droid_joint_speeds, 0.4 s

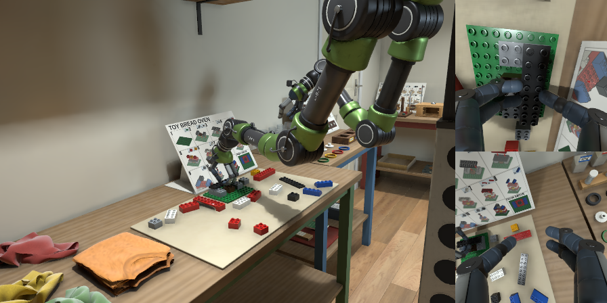R joints 24 12 122 54 -103 95, 570 -309 1067, 54 0 -84, -18 -98 -12, 44, tips 0 -31 145, 12 30 147, -12 30 147. L joints -21 24 71 -15 -56 -157, 657 22 844, 3 0 -100, 100 -5 3, 21, tips 0 19 129, 12 -19 130, -12 -19 130. Torso joints 656. Base. Camera -192 996 1317, 62 -74 -26, -77 -63 -4

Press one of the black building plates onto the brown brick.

[0.00, 0.00, -0.01, 0.00, 0.00, 0.00, 0.65, 0.000, 0.000, 0.000, 0.000, 0.000, 0.000, 0.000, 0.000, 0.000, 0.00, 0.00, -0.03, 0.00, 0.02, 0.01, 0.95, 0.000, 0.000, 0.000, 0.000, 0.000, 0.000, 0.000, 0.000, 0.000, 0.000, 0.000, 0.000, 0.000]
